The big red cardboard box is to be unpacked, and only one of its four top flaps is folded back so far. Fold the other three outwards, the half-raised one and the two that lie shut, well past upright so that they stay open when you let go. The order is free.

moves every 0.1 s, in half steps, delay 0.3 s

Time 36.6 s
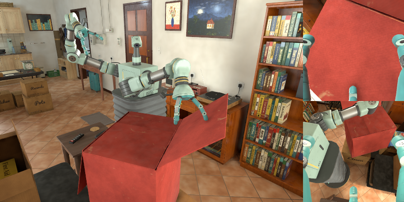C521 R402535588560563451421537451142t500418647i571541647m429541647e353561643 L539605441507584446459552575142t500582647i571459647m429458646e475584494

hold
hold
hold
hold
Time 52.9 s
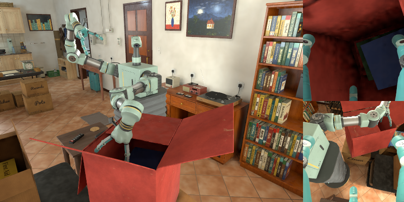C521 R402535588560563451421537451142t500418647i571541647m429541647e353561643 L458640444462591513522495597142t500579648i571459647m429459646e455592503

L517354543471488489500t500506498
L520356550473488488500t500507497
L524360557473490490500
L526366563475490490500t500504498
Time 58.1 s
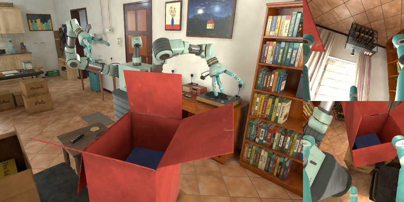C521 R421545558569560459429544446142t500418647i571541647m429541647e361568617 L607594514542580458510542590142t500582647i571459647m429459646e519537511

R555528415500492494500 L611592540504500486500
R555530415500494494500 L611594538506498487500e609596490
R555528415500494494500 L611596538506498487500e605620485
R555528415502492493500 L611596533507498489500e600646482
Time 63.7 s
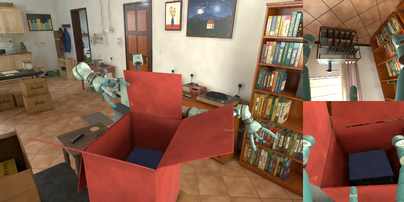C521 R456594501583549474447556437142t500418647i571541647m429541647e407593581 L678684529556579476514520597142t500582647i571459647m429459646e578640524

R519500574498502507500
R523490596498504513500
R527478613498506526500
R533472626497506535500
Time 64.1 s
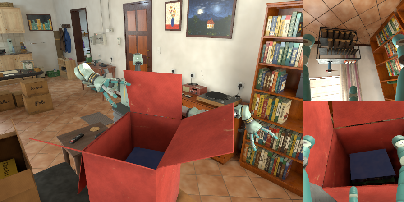C521 R458595506583550474446556437142t500418647i571541647m429541647e397596584 L678684529556579476514520597142t500582647i571459647m429459646e578640524

R537474631498506543500
R538482635499508547500
R538494633499508547500
R537506631497508547500
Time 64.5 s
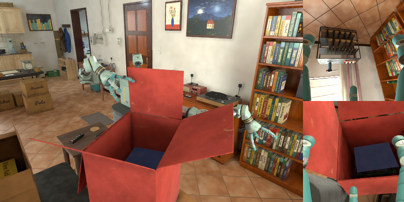C521 R462592523572562470436546439142t500418647i571541647m429541647e387588594 L678684529556579476514520597142t500582647i571459647m429459646e578640524

R538518627497508547500
R535528619499508547500
R530530600499508540500
R524528576500506532500
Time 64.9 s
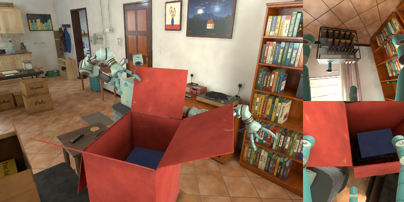C521 R467592541555577467424529441142t500418647i571541647m429541647e386576603 L678684529556579476514520597142t500582647i571459647m429459646e578640524

R515520548500504519500
hold
hold
hold
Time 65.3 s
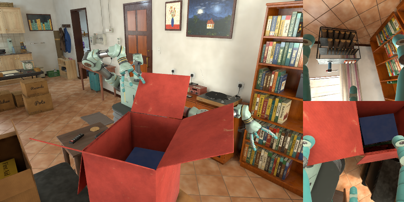C521 R471597556536586464417512445142t500418647i571541647m429541647e391564612 L679684529556579476514520597142t500582647i571459647m429459646e578640524

hold
hold
hold
hold
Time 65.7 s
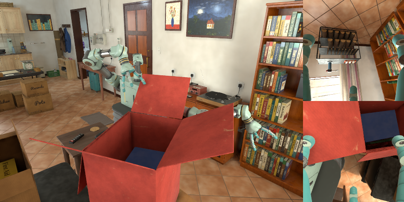C521 R471598558534587465417510445142t500418647i571541647m429541647e392563613 L678684529556579476514520597142t500582647i571459647m429459646e578640524

R502496506
R503494508
hold
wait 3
R480484505497502503500
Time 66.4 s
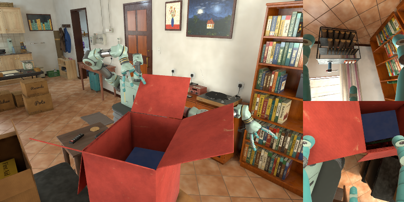C521 R472598558534587465417510445142t500418647i571541647m429541647e392562613 L678684529556579476514520597142t500582647i571459647m429459646e578640524

R460468507496504506500
R429444510493506511500
R410426514490508514500
R393414516488510515500
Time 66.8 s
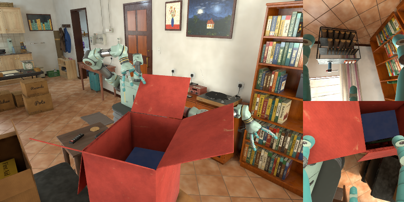C521 R469596558533587463417508446142t500418647i571541647m429541647e391562615 L678684529556579476514520597142t500582647i571459647m429459646e578640524

R387408516488510515500
R384406515489512517500
R384406515489512517500
R386408514489512517500
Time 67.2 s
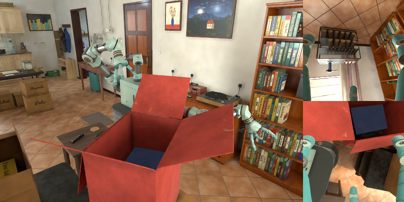C521 R456586559525587458414500449142t500418647i571541647m429541647e389558623 L678684529556579476514520597142t500582647i571459647m429459646e578640524

R393410514489510517500
R408424515490508514500
R428440512491508512500
R456464509
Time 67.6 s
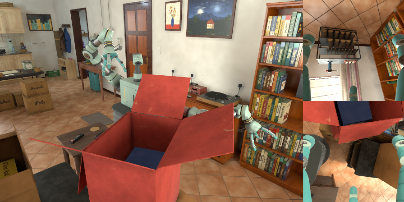C521 R435570561514586451411489455142t500418647i571541647m429541647e387553637 L678684529556579476514520597142t500582647i571459647m429459646e578640524

R479480505
hold
hold
hold
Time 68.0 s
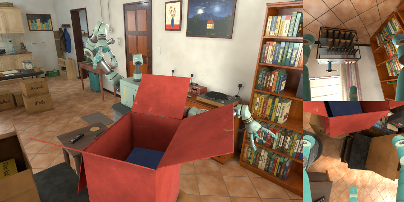C521 R426562562509585448411483458142t500418647i571541647m429541647e388551642 L678684529556579476514520597142t500582647i571459647m429459646e578640524

hold
hold
hold
R499498504
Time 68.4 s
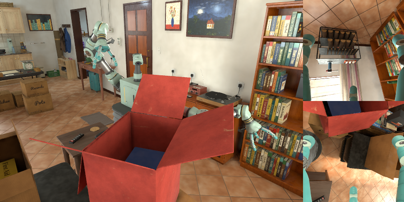C521 R426562562508585447411483458142t500418647i571541647m429541647e388551642 L678684529556579476514520597142t500582647i571459647m429459646e578640524

hold
hold
hold
hold
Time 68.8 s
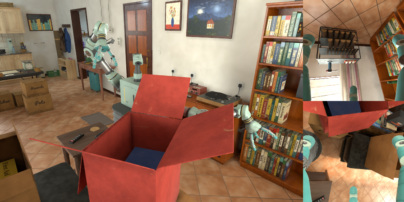C521 R426562562508585447411483459142t500418647i571541647m429541647e388551642 L678684529556579476514520597142t500582647i571459647m429459646e578640524

hold
hold
hold
hold
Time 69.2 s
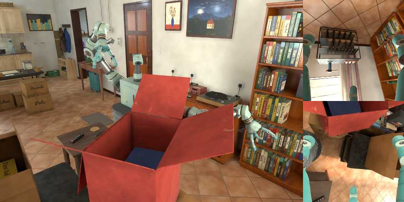C521 R426562562508585447411483458142t500418647i571541647m429541647e388551642 L678684529556579476514520597142t500582647i571459647m429459646e578640524

done
